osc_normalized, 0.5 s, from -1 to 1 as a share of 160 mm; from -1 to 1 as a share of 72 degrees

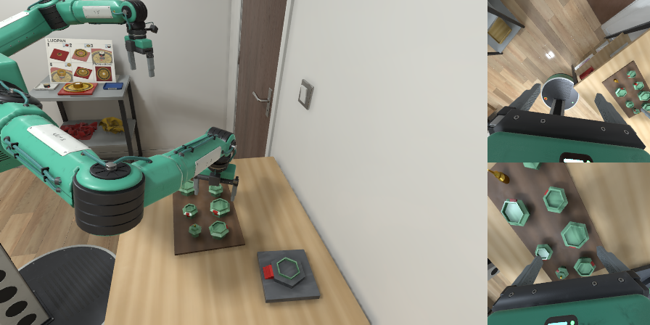R 436 -557 113, 2 8 -100, 52 -85 -6, 110. L 578 -28 367, 0 0 -100, 0 -100 0, 110. Base. Camera -62 -1004 706, 68 47 -57, 61 -79 7

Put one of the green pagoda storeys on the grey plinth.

[0.158, 0.003, -0.121, -0.055, 0.013, 0.115, -1.00, 0.000, 0.000, 0.000, 0.000, 0.000, 0.000, -1.00, 0.000, 0.000, 0.000]
